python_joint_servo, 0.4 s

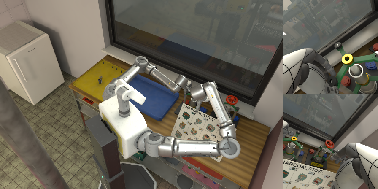R joints 82 66 -40 116 -103 101 -117, 534 -180 1254, 0 0 -100, 100 0 0, 104, tips 9 -10 133, 25 112 135, 6 113 135, -11 113 131. L joints 77 44 -78 109 48 -91 103, 693 101 1037, 0 0 -100, -93 -36 0, 24, tips 15 -32 134, 26 -72 136, 7 -72 136, -11 -43 71. Torso joints 774. Base. Camera -335 -732 2407, 39 55 -74, 81 -58 -1
right.servo_j([1.430, 1.153, -0.704, 2.032, -1.804, 1.759, -2.036])
right.gripper.move(0.104)
right.move_thumb(0.009, -0.010, 0.133)
right.move_index(0.025, 0.112, 0.135)
right.move_middle(0.006, 0.113, 0.135)
right.move_ring(-0.011, 0.113, 0.131)
left.servo_j([1.345, 0.761, -1.354, 1.894, 0.829, -1.586, 1.806])
left.gripper.move(0.024)
left.move_thumb(0.015, -0.032, 0.134)
left.move_index(0.026, -0.072, 0.136)
left.move_middle(0.007, -0.072, 0.136)
left.move_ring(-0.011, -0.043, 0.071)
torso.move(0.774)
base.move(0.000, 0.000, 0.000)

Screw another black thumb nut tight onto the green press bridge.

right.servo_j([1.431, 1.154, -0.703, 2.030, -1.802, 1.759, -2.039])
right.move_middle(0.007, 0.113, 0.135)
left.servo_j([1.320, 0.924, -1.360, 1.925, 0.909, -1.049, 1.102])
left.gripper.move(0.005)
left.move_thumb(0.017, -0.045, 0.130)
left.move_index(0.025, -0.065, 0.134)
left.move_middle(0.007, -0.065, 0.133)
left.move_ring(-0.011, -0.043, 0.067)
torso.move(0.773)
base.move(0.000, 0.000, -0.001)
